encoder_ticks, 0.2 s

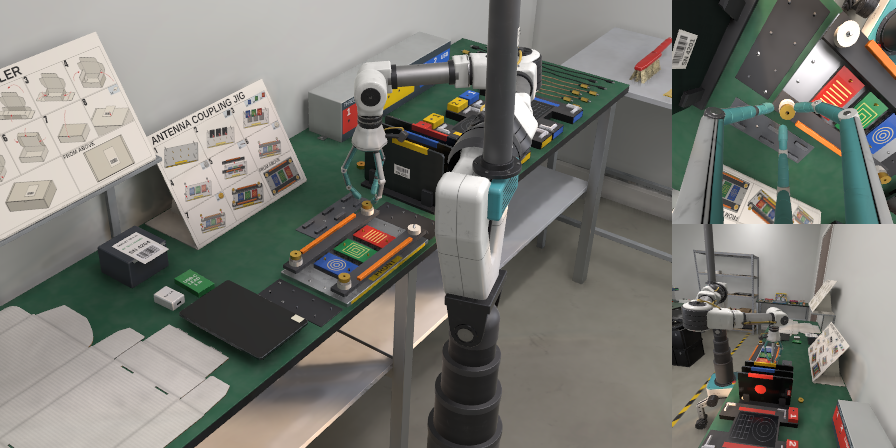R joints 53 86 -57 109 -95 85 121, 401 -423 73, 0 0 -100, 15 99 0, 36, tips 0 -24 199, 21 12 200, -22 11 199. Torso joints 341. Base. Camera -358 1534 1368, 33 -77 -55, -92 -40 0
2654,3031,1401,3294,971,3015,3425,36,0,-24,199,21,12,200,-22,11,199,341,0,0,2048

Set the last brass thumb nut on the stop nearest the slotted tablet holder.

2697,3017,1442,3216,992,3092,3195,36,0,-24,199,21,12,199,-22,11,199,341,0,0,2048
